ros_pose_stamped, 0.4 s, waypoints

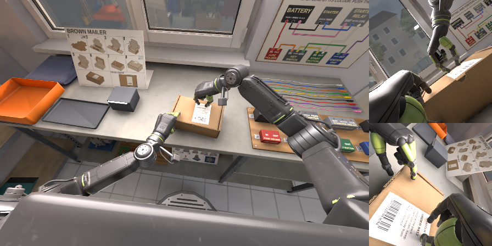R 551 -33 88, 13 -4 -99, 26 96 -1, 12, tips 15 27 125, 15 65 125, 6 43 74, -10 40 66, -22 39 60. L 460 81 60, 69 -23 -69, -65 22 -72, 37, tips 15 -11 125, 15 -82 126, 6 -43 74, -10 -41 66, -22 -39 59. Base. Head 6 56. Camera 91 9 594, 56 5 -83, 10 -100 0
right_pose: {position: {x: 0.5512, y: -0.0326, z: 0.0884}, orientation: {x: 0.132, y: 0.989, z: -0.012, w: 0.069}}
right_gripper: {position: 0.0120}
right_thumb: {thumb_x: 0.0151, thumb_y: 0.0275, thumb_z: 0.1246}
right_index: {index_x: 0.0150, index_y: 0.0654, index_z: 0.1248}
right_middle: {middle_x: 0.0063, middle_y: 0.0435, middle_z: 0.0741}
right_ring: {ring_x: -0.0097, ring_y: 0.0399, ring_z: 0.0661}
right_little: {little_x: -0.0217, little_y: 0.0391, little_z: 0.0596}
left_pose: {position: {x: 0.4597, y: 0.0806, z: 0.0598}, orientation: {x: -0.539, y: 0.745, z: -0.319, w: 0.231}}
left_gripper: {position: 0.0372}
left_thumb: {thumb_x: 0.0148, thumb_y: -0.0107, thumb_z: 0.1246}
left_index: {index_x: 0.0151, index_y: -0.0824, index_z: 0.1256}
left_middle: {middle_x: 0.0063, middle_y: -0.0433, middle_z: 0.0739}
left_ring: {ring_x: -0.0096, ring_y: -0.0406, ring_z: 0.0656}
left_little: {little_x: -0.0217, little_y: -0.0392, little_z: 0.0591}
base: {forward: 0.0000, left: 0.0000, turn_left: 0.000}
head: {pan: 0.099, tilt: 0.974}

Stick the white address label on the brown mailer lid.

right_pose: {position: {x: 0.5511, y: -0.0353, z: 0.0824}, orientation: {x: 0.133, y: 0.989, z: -0.017, w: 0.067}}
right_gripper: {position: 0.0136}
right_thumb: {thumb_x: 0.0146, thumb_y: 0.0279, thumb_z: 0.1247}
right_index: {index_x: 0.0150, index_y: 0.0695, index_z: 0.1269}
right_middle: {middle_x: 0.0064, middle_y: 0.0435, middle_z: 0.0732}
right_ring: {ring_x: -0.0097, ring_y: 0.0399, ring_z: 0.0662}
right_little: {little_x: -0.0214, little_y: 0.0392, little_z: 0.0588}
left_pose: {position: {x: 0.4596, y: 0.0794, z: 0.0488}, orientation: {x: -0.540, y: 0.745, z: -0.318, w: 0.229}}
left_gripper: {position: 0.0374}
left_thumb: {thumb_x: 0.0148, thumb_y: -0.0108, thumb_z: 0.1244}
left_index: {index_x: 0.0152, index_y: -0.0830, index_z: 0.1255}
left_middle: {middle_x: 0.0063, middle_y: -0.0435, middle_z: 0.0732}
left_ring: {ring_x: -0.0096, ring_y: -0.0407, ring_z: 0.0653}
left_little: {little_x: -0.0216, little_y: -0.0391, little_z: 0.0591}
base: {forward: -0.0001, left: 0.0000, turn_left: 0.000}
head: {pan: 0.101, tilt: 0.974}
